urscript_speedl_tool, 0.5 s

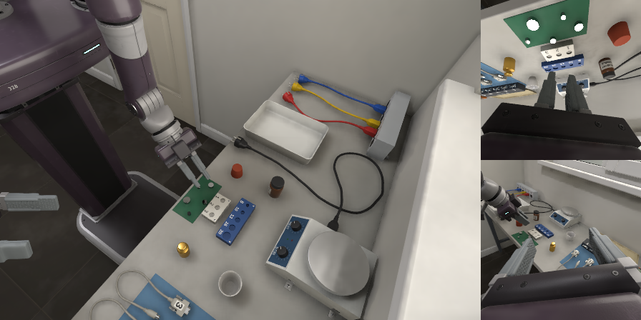R -309 407 164, 97 19 13, 19 -37 -91, 94. L -72 540 348, 52 77 -38, 77 -22 60, 21. Camera 652, 4 80 60, 100 -5 0

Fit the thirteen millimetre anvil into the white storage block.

speedl(in_tool([0.000, 0.000, 0.000, 0.00, 0.00, 0.00]), a=5) # right
rq_move(0) # right
speedl(in_tool([0.049, -0.028, 0.089, -0.07, 0.17, -0.71]), a=5) # left
rq_move(198) # left
